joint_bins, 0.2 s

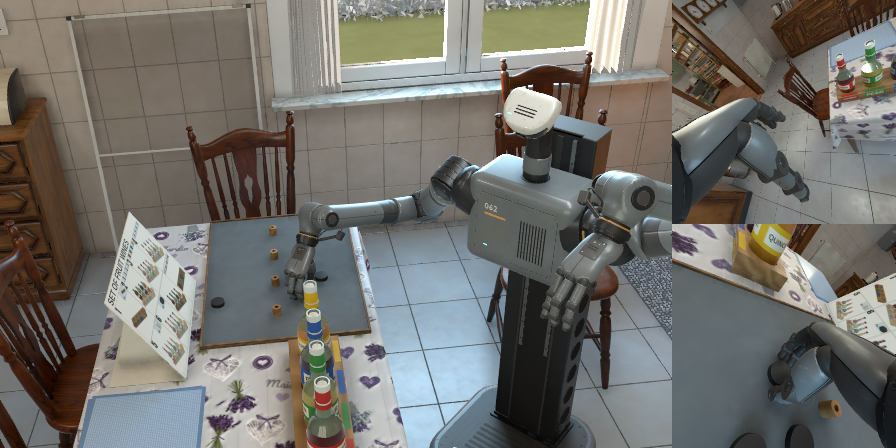R joints -31 35 36 119 67 -72 -30, 342 -529 24, 0 0 -100, 98 22 0, 43, tips 16 14 124, 26 75 125, 6 71 125, -13 40 67. L joints 57 114 -16 123 114 -78 32, 460 299 459, 1 -1 -100, -99 17 -1, 96, tips 17 13 122, 29 -106 123, 6 -107 125, -18 -107 121. Torso joints 588. Base. Camera 1533 725 1321, -62 -58 -53, -66 75 -4

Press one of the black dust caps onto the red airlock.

128 128 128 128 128 128 128 72 128 131 127 128 127 127 128 128 127 128 128 128 128 128 128 128 128 128 128 255 128 128 128 128 128 128 128 128 128 128 128 128 128 128 128 128
